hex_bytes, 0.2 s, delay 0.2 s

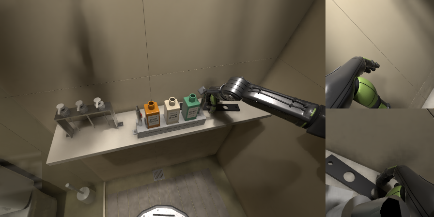R 227 512 470, 1 100 1, 2 -1 100, 56, tips 15 11 124, 23 82 126, 6 82 125, -10 40 66, -21 39 59. L -109 -122 325, 5 97 24, -20 25 -95, 96, tips 15 12 123, 21 -106 124, 4 -106 125, -13 -107 122, -28 -104 102. Base. Head 2 49. Camera 531, 0 75 66, 100 0 0

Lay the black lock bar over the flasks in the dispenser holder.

8028008138008008006A2800800800800800800800800800800800800800800800800800800800800800000800800800800800800800800800800800800800800800800800800800800
